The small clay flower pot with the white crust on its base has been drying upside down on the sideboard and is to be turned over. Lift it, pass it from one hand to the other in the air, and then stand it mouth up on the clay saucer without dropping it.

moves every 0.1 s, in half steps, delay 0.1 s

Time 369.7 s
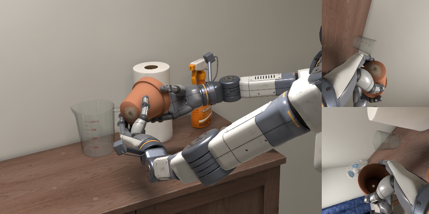C523 R485623579426470440436557551096t516492623i522615618m503609624r488605621l472603603e601615577 L475625566509438578563443447078t516496624i521406625m504402625r487403621l473412609e515610465

Rt497531501i497474508m503477502 L493508479t500515498i500491499m501490500r501492500
L484516459t499510498i499493498r501492500l499489495
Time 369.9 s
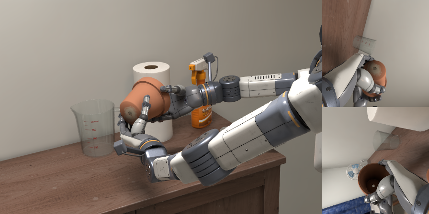C523 R485623580426470440436557551096t516492623i522615618m503609624r487604621l472603603e601615577 L475625566509438578563443447089t516503624i521401625m504398626r487399621l473407608e514610465

L475524437i499494498m500499500r500497500
L473524428t499500500i500497499m500502500
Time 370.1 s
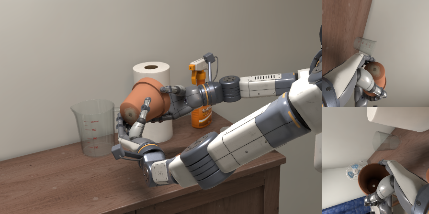C523 R485623580425470440436557551096t515492623i522616618m503610624r487605621l472603603e601615577 L474626562509438578563443447096t516513623i521396624m504391625r488394621l472399604e513610462

Re500512489 L483516452i500500501
Rt498530501i497472508m503476502r501497501e497524477 L496506484
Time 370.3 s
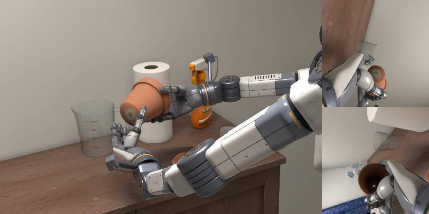C523 R485623580425471440436557552096t515492623i522616618m503610624r487605621l472603603e601615577 L471629554509438578563443447096t515513623i521392623m504392625r488393621l472396603e512611456

R500498500e496528473 L501500499
Re493526470
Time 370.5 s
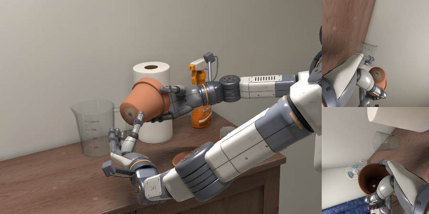C523 R485623580425471440436557552096t515492623i522616618m503610624r487605621l472603603e601618575 L470630552509438578563443447096t515513623i521393624m504393625r488393621l472396602e511611454

R499496499t498529501i496471508r501495501e490528468
Re487530465
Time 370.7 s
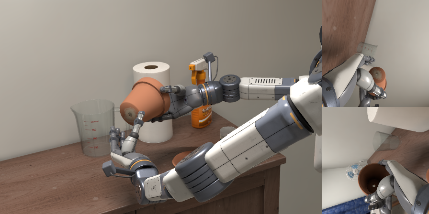C523 R485623580425471440436557551096t514492623i522616618m503610624r488605621l472603603e600620572 L470630552509438578563443447096t515513623i521395625m504393625r488393621l472396602e511611454

R504498501503500500500e494522472 L496502487
R514498503510500496500m504476502r500497501e513502496 L485502452
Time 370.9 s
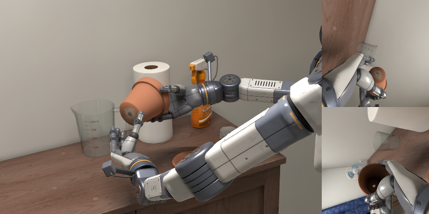C523 R485623580425471440436558551096t514492623i522616618m503609624r488604621l472603603e599624568 L470630552509438578563443447096t515513623i521395625m504393625r488393621l472396602e511611454

R524498501515500490500 L478502428
R531498503523500486500 L482494429e481482439
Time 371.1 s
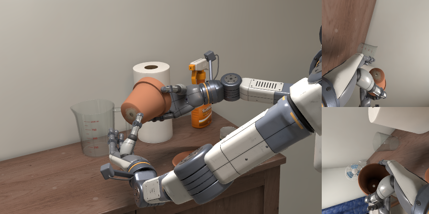C523 R486623580425474439437557553096t514492623i522616618m503609624r487604621l472603603e600624567 L469630547509438578563443447096t515513623i521395625m504393625r488393621l472396602e510611450

R533500501525500483500 L490488448
R531500503527500481500t498528501i496470508m504475502r501495501 L494492475
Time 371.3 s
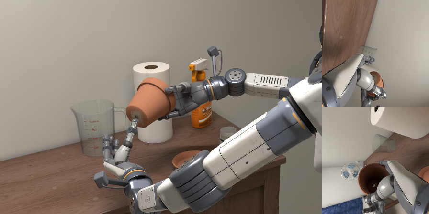C523 R489623580423484438441556558096t514492623i522616618m503610624r487605621l472603603e605621571 L467630539508438578563443447096t515513623i521395625m504393625r488393621l472396602e508609443

R528500500528498480500
R525500500530498481500 L500500500
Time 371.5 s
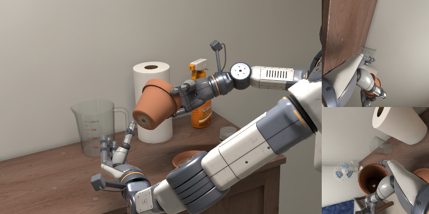C523 R493624581422496437445553564096t514492623i522616618m503610624r487605621l472603603e609615575 L466629536508438578563443447096t515513623i521395625m504393625r488393621l472396602e507608440

R525500500528498483500t499528501r501497501
R523502500527498481500
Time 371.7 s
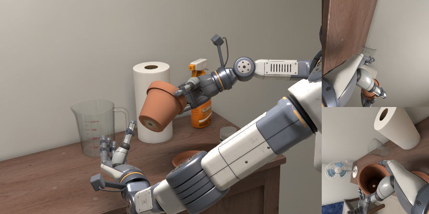C523 R496625581423509437449550570096t514492623i522616618m503609624r487604621l472603603e612609579 L466629536509438578563443447096t515513623i521395625m504393625r488393621l472396602e507608440

R520504500528500480500
R520504500530500481500i496469508r501495501
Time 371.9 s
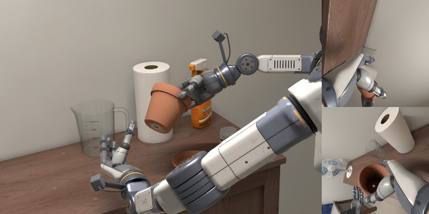C523 R498626581424521438452546575096t514492623i522616618m503610624r487605621l472603603e614606581 L466629536509438578563443447096t515513623i521395625m504393625r488393621l472396602e507608440

R520504500530498481500
R520506500531498480500
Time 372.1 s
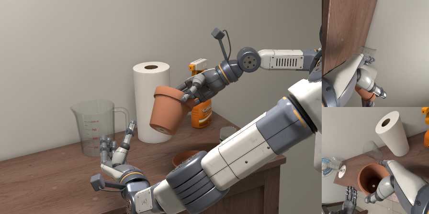C523 R501627581426534442456540580096t514492623i522616618m503609624r487605621l472603603e615604581 L466629536509438578563443447096t515513623i521395625m504393625r488393621l472396602e507608440

R520508500530500481500r500497501e501482510
R518510498528500480500e499484510
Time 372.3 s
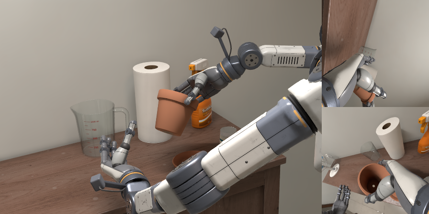C523 R503628582430547446458534584096t515492623i522616618m503609624r487604621l472603603e616603582 L466629536509438578563443447096t515513623i521395625m504393625r488393621l472396602e508608440

R517512497528498480500e494488509
R516512498530498481500e492492509
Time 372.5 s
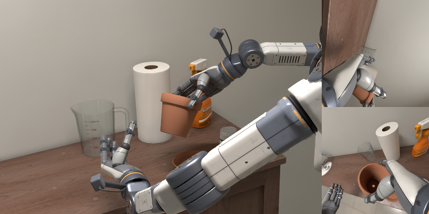C523 R505630582434557452461528588096t515492623i522616618m503609624r487605621l472603603e616601583 L466629536509438578563443447096t515513623i521395625m504393625r488393621l472396602e508608440

R516518498530498481500t499528501i495468508r501496501e490494507
R514520500528500480500
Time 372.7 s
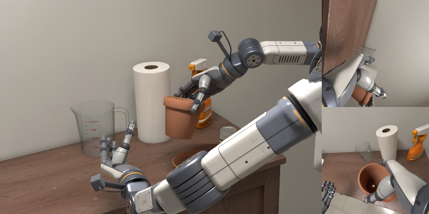C523 R507632582438567459462520590096t515492623i522616618m503609624r487605621l472603603e615600584 L466629536509438578563443447096t515513623i521395625m504393625r488393621l472396602e508608440

R513522498528500480500
R511526497527500481500
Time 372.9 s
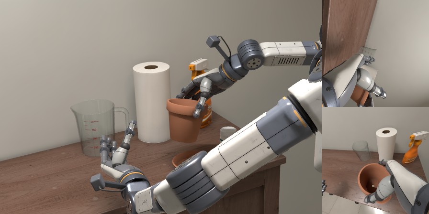C523 R509634582444576467463513592096t516492623i521616618m503609624r487604622l472603603e613600585 L466629536509438578563443447096t515513623i521395625m504393625r488393621l472396602e508608440

R510532499524498484500
R507542499515498490500
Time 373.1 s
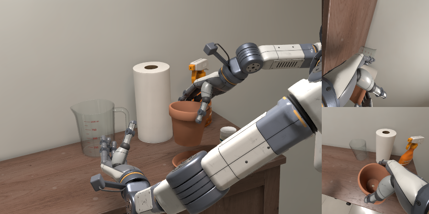C523 R510638582450583475464506593096t516492623i521616618m503609624r487604622l472603603e611602585 L466629536509438578563443447096t515513623i521395625m504393625r488393621l472396602e508608440

R506542500507500496500
R504522499
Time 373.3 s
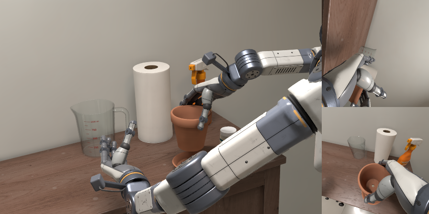C523 R511642582453586481464501593096t516492623i521616618m503609625r487604622l472603603e610604583 L466629536509438578563443447096t515513623i521395625m504393625r488393621l472396602e508608440

R501504499
R500498500t496529501m505475502
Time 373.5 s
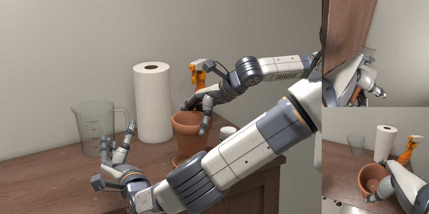C523 R512646582454587482464501593096t516492623i521616618m503609625r487604622l472603603e611606582 L466629536509438578563443447096t515513623i521395625m504393625r488393621l472396602e508608440

hold
hold
hold
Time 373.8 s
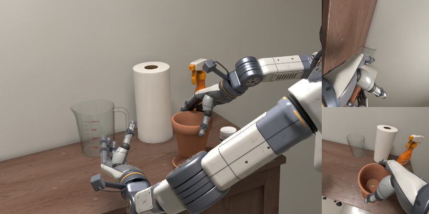C523 R512645582454587481464501593096t516492623i521616618m503609625r487604622l472603603e611606582 L466629536509438578563443447096t515513623i521395625m504393625r488393621l472396602e508608440

hold
R500496500
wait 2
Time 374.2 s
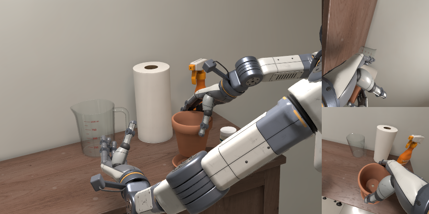C523 R512645582454587481464501593096t516492623i521616618m503609625r487604622l472603603e611606582 L466629536509438578563443447096t515513623i521395625m504393625r488393621l472396602e508608440

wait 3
Lt500497501i500502501m500504500r500503500l500502501
hold
hold
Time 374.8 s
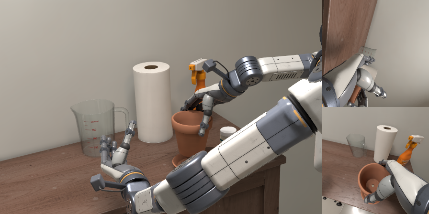C523 R512645582454587481464501593096t516492623i521616618m503609625r487604622l472603603e611606582 L466629536509438578563443447096t515512623i521396625m504394625r488394622l472396603e508608440

hold
R503514500500500497500
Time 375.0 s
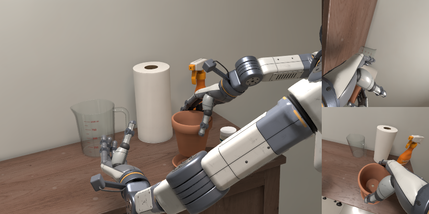C523 R512645582454587481464501593096t516492623i521616618m503609625r487604622l472603603e611606582 L466629536509438578563443447096t515510624i521398625m504397625r488396622l472398603e508608440

R503528500500500494500
R501534499
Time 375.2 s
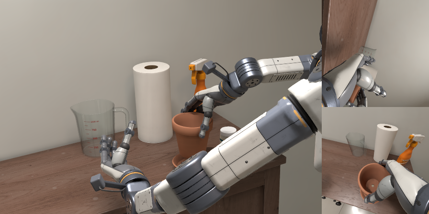C523 R512648582455587481464502593096t516492623i521616618m503609625r487604622l472603603e611606582 L466629536509438578563443447096t515510624i521398625m504397625r488396622l472398603e508608440

R501532499501500499500t495529501i497467508r502498501e497510494
R503530497
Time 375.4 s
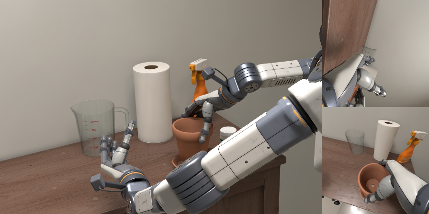C523 R512652582456588481464502593096t516492623i521616618m503609625r487604622l472603603e610608581 L466629536509438578563443447096t515510624i521398625m504397625r488396622l472398603e508608440

R500520500r502496501
R500514500
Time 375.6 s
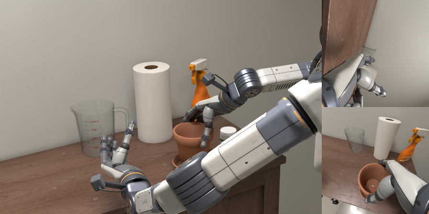C523 R512655582457588482464502593096t514492623i522616618m504610625r488605622l472603603e610609581 L466629536509438578563443447096t515510624i521398625m504397625r488396622l472398603e507608440

R500508500
R501506499
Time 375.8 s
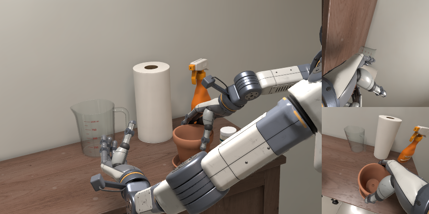C523 R512656582456588482464501593096t515492623i522616618m504610625r488605622l472603603e610610580 L466629536509438578563443447096t515510624i521398625m504397625r488396622l472398603e507608440

Rt497529501i495468508r500495501
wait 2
R500502500t498515502i497485506m502487502r501498501
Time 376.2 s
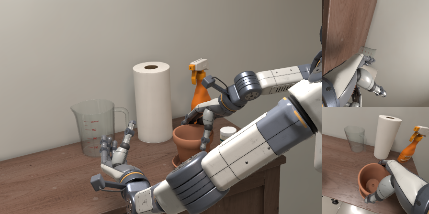C523 R512656582456588482464502593096t515492623i522616618m504610625r488604622l472603603e610610580 L466629536509438578563443447096t515510624i521398625m504397625r488396622l472398603e507608440

R500500500t499500500i500500501m500500501r501500500
Rt500498500i500502499m500502499r501502500l500502499
Rt499497500i500502498m500503498r500504499l500505497
Rt500492497i499508492m501509493r500506497l500510493
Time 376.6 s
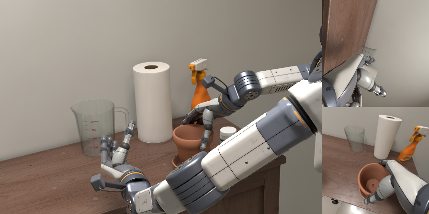C523 R512656582457588482464502593096t515489623i522620616m503612625r488606622l472603602e610610580 L466629536509438578563443447096t515510624i521398625m504397625r488396622l472398603e507608440

Rt500481489i499511489m501515487r500516489l498518485
Rt501477484m501513487r500512491l499513488
